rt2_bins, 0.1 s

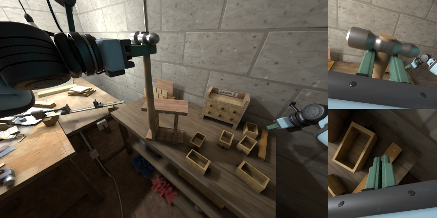R 600 -637 902, 52 1 -86, 10 -99 5, 3. L 518 12 1303, 63 -78 1, -78 -63 1, 25. Base. Head -4 35. Camera 200 -6 1334, 82 -6 -57, -7 -100 0

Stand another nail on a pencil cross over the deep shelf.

0 127 130 130 121 128 140 255 128 128 128 128 128 128 255 128 128 128 128 128
